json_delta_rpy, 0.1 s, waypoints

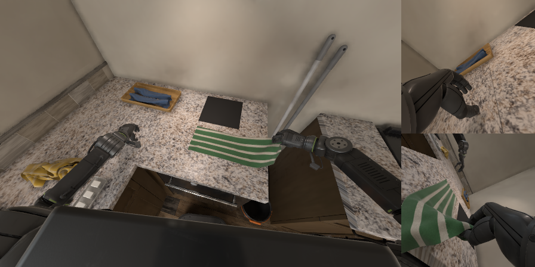R 491 -306 1016, 48 26 -84, 20 90 39, 0, tips 16 33 103, 19 44 106, 7 44 106, -10 39 102, -23 40 92. L 473 361 998, 28 6 -96, -94 -20 -29, 34, tips 12 -16 104, 18 -63 105, 3 -63 105, -11 -63 102, -23 -65 92. Base. Head 6 54. Camera 125 7 1543, 58 6 -81, 10 -100 0

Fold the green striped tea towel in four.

{"right": {"position": {"x": 1.2, "y": 6.3, "z": 11.5}, "rotation": {"roll": -2.0, "pitch": 0.4, "yaw": 0.0}, "thumb": {"thumb_x": 1.6, "thumb_y": 31.7, "thumb_z": -18.3}, "index": {"index_x": -3.7, "index_y": -22.7, "index_z": -11.1}, "middle": {"middle_x": -2.7, "middle_y": -10.1, "middle_z": -6.2}, "ring": {"ring_x": 0.0, "ring_y": -0.1, "ring_z": 0.0}, "little": {"little_x": 0.1, "little_y": 0.0, "little_z": 0.0}}, "left": {"position": {"x": -0.2, "y": -0.5, "z": 0.3}, "rotation": {"roll": 0.1, "pitch": -0.7, "yaw": -0.5}, "thumb": {"thumb_x": 0.2, "thumb_y": -0.7, "thumb_z": 0.0}, "index": {"index_x": 0.0, "index_y": 0.2, "index_z": 0.0}, "middle": {"middle_x": 0.0, "middle_y": 0.2, "middle_z": -0.1}, "ring": {"ring_x": 0.0, "ring_y": 0.4, "ring_z": 0.0}, "little": {"little_x": 0.1, "little_y": 0.3, "little_z": 0.0}}, "head": {"pan": -0.2, "tilt": 0.0}}
